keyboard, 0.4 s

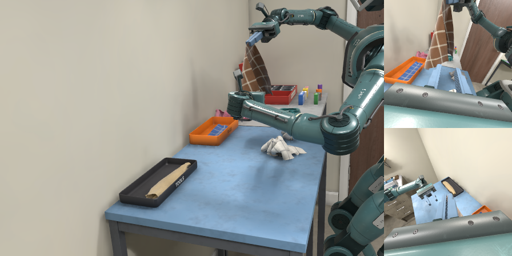R 212 91 1416, -67 41 -62, -67 0 74, 2. L 190 257 1243, 35 7 93, 94 2 -35, 32. Base. Camera 499, -2 28 96, 100 7 0

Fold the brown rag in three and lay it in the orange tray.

R> r1 s1 k1 j1 x2 L> a3 f2 s4 e1
